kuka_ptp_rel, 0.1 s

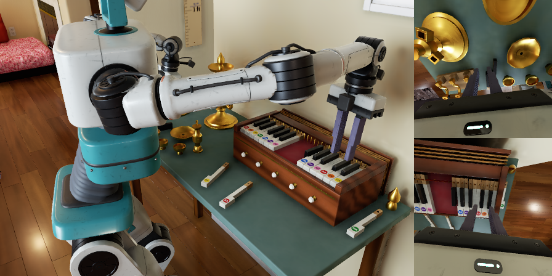R joints 102 23 -107 55 -73 91 16, 586 -222 175, -9 -3 -100, 24 -97 1, 34. L joints 99 99 -112 128 -96 90 -138, 237 425 70, -19 3 -98, 20 -98 -7, 24. Torso joints 327. Base. Camera 27 -876 658, 25 84 -48, 96 -29 -2

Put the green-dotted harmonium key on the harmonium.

R: PTP_REL {A1 -0.41, A2 1.78, A3 0.22, A4 -1.24, A5 -0.48, A6 -0.71, A7 -3.40}
